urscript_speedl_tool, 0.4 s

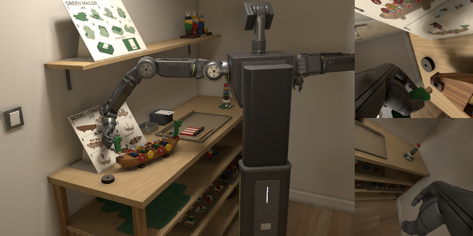R 678 481 1971, 1 100 0, -31 0 95, 21, tips 13 16 105, 13 62 105, 5 37 62, -8 34 55, -18 33 50. L -306 606 1486, 69 54 -49, 70 -31 64, 10, tips 13 -24 104, 13 -54 105, 5 -38 54, -8 -35 48, -18 -35 43. Base. Camera 1574, -1 30 95, 100 4 0

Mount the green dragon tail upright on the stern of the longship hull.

speedl(in_tool([0.000, 0.000, 0.000, 0.00, 0.00, 0.00]), a=5) # right
rq_move(187) # right
set_thumb([0.000, 0.000, 0.000]) # right
set_index([0.000, 0.000, 0.000]) # right
set_middle([0.000, 0.000, 0.000]) # right
set_ring([0.000, 0.000, 0.000]) # right
set_little([0.000, 0.000, 0.000]) # right
speedl(in_tool([0.004, -0.002, 0.001, -0.02, 0.01, -0.01]), a=5) # left
rq_move(255) # left
set_thumb([0.000, 0.000, 0.000]) # left
set_index([0.000, 0.000, 0.000]) # left
set_middle([0.000, 0.000, 0.000]) # left
set_ring([0.000, 0.000, 0.000]) # left
set_little([0.000, 0.000, 0.000]) # left
set_base([0.000, 0.000, 0.000])
